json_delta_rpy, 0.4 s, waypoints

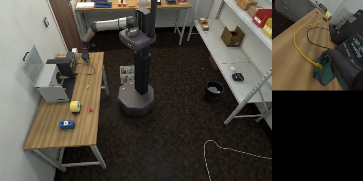R 408 -393 818, 0 6 -100, 75 66 3, 3, tips 18 33 106, 19 58 108, 7 45 63, -10 43 56, -22 42 51. Base. Camera 971 1105 2115, -42 -47 -77, -75 66 0

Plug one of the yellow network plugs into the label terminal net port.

{"arm": {"position": {"x": 0.5, "y": -0.3, "z": -2.7}, "rotation": {"roll": 0.4, "pitch": -0.1, "yaw": -0.6}, "grip": 0.00, "thumb": {"thumb_x": 0.0, "thumb_y": 2.0, "thumb_z": 0.0}, "index": {"index_x": 0.8, "index_y": -4.9, "index_z": -2.8}, "middle": {"middle_x": 0.0, "middle_y": 0.0, "middle_z": -0.1}, "ring": {"ring_x": -0.1, "ring_y": -0.7, "ring_z": 0.4}, "little": {"little_x": 0.3, "little_y": 0.0, "little_z": 0.1}}}
